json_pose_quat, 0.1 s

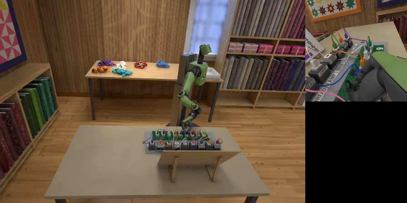R 447 -785 889, 51 -49 -71, -68 -74 2, 5, tips 17 31 125, 16 57 126, 7 45 63, -10 43 56. Base. Camera 1022 -1890 1801, -58 66 -47, 73 68 6
{"arm": {"position": [0.447, -0.785, 0.889], "rotation": [0.149, 0.863, -0.331, 0.351], "gripper": 0.005, "thumb": [0.017, 0.031, 0.125], "index": [0.016, 0.057, 0.126], "middle": [0.007, 0.045, 0.063], "ring": [-0.010, 0.043, 0.056]}, "base": [0.000, 0.000, 0.000]}

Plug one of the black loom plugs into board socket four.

{"arm": {"position": [0.447, -0.784, 0.887], "rotation": [0.144, 0.859, -0.345, 0.350], "gripper": 0.000, "thumb": [0.017, 0.041, 0.122], "index": [0.018, 0.048, 0.122]}}
